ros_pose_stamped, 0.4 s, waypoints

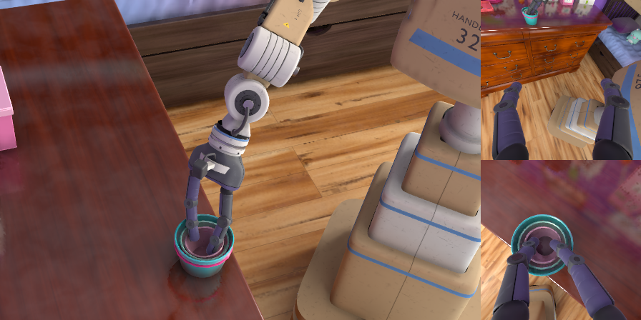R 670 -385 58, 53 -9 -84, -16 -99 1, 19, tips 0 -46 154, 0 -11 149. L 324 93 230, 19 -77 -60, -89 -39 22, 126, tips 0 75 146, 0 -74 147. Camera 1360 -111 1023, -66 -20 -73, -39 92 10
right_pose: {position: {x: 0.6704, y: -0.3853, z: 0.0577}, orientation: {x: 0.956, y: -0.077, z: 0.281, w: 0.026}}
right_gripper: {position: 0.0187}
right_thumb: {thumb_x: 0.0000, thumb_y: -0.0464, thumb_z: 0.1543}
right_index: {index_x: 0.0000, index_y: -0.0111, index_z: 0.1485}
left_pose: {position: {x: 0.3239, y: 0.0932, z: 0.2301}, orientation: {x: 0.775, y: -0.449, z: 0.307, w: 0.322}}
left_gripper: {position: 0.1261}
left_thumb: {thumb_x: 0.0000, thumb_y: 0.0746, thumb_z: 0.1460}
left_index: {index_x: 0.0000, index_y: -0.0741, index_z: 0.1465}

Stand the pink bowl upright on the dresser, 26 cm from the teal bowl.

right_pose: {position: {x: 0.6713, y: -0.3833, z: 0.0526}, orientation: {x: 0.956, y: -0.076, z: 0.281, w: 0.021}}
right_gripper: {position: 0.0370}
right_thumb: {thumb_x: 0.0000, thumb_y: -0.0399, thumb_z: 0.1511}
right_index: {index_x: 0.0000, index_y: 0.0057, index_z: 0.1490}
left_pose: {position: {x: 0.3242, y: 0.0940, z: 0.2299}, orientation: {x: 0.775, y: -0.449, z: 0.307, w: 0.322}}
